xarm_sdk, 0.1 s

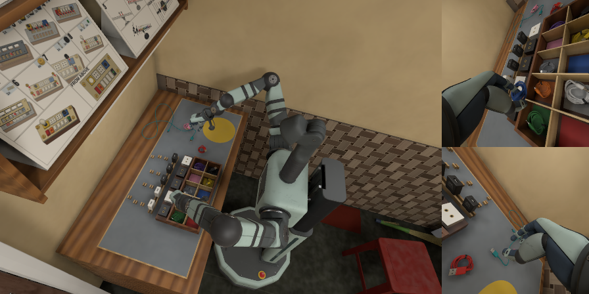R 503 -287 161, 2 1 -100, 100 -1 2, 12, tips 13 22 104, 13 57 105, 5 37 62, -8 34 55. L 468 109 105, 0 0 -100, -77 64 0, 7, tips 13 -26 105, 13 -53 106, 5 -38 53, -8 -36 47. Base. Camera 292 559 1224, 4 -59 -81, -97 -21 10
right.set_servo_cartesian([503.1, -287.3, 161.3, 179.1, -0.5, 89.6])
right.set_gripper_position(127)
right.move_thumb(12.9, 22.1, 104.3)
right.move_index(13.0, 56.6, 105.4)
right.move_middle(5.2, 36.9, 62.0)
right.move_ring(-8.2, 33.9, 55.1)
left.set_servo_cartesian([467.7, 109.3, 105.4, 179.8, 0.1, -129.6])
left.set_gripper_position(73)
left.move_thumb(12.7, -25.9, 104.5)
left.move_index(13.4, -53.1, 105.8)
left.move_middle(5.4, -37.8, 53.0)
left.move_ring(-8.3, -35.9, 46.6)
base.move(0.0, 0.0, 0.0)

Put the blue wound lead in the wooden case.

right.set_servo_cartesian([503.1, -287.4, 161.3, 179.1, -0.5, 89.6])
right.set_gripper_position(133)
right.move_thumb(12.7, 21.9, 104.3)
right.move_index(12.9, 56.4, 105.4)
right.move_middle(5.1, 37.0, 62.2)
right.move_ring(-8.2, 33.9, 55.2)
left.set_servo_cartesian([420.3, 68.0, 105.8, 180.0, -0.3, -134.1])
left.set_gripper_position(0)
left.move_thumb(13.7, -38.4, 100.7)
left.move_index(14.6, -40.6, 102.1)
left.move_middle(5.4, -37.8, 52.9)
left.move_ring(-8.3, -35.9, 46.5)
